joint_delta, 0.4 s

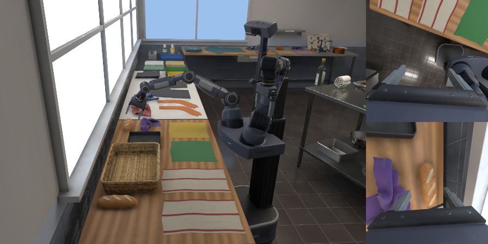R joints 12 58 3 40 -26 55 -82, 733 -378 100, 39 -9 -92, 89 -22 40, 85. L joints 54 -20 12 83 -11 102 -45, 209 441 394, 0 0 -100, 0 -100 0, 110. Torso joints 490. Base. Camera 1025 1644 905, -29 -87 -39, -95 31 2

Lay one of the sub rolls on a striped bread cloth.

R518537506450504511469498 B500500500
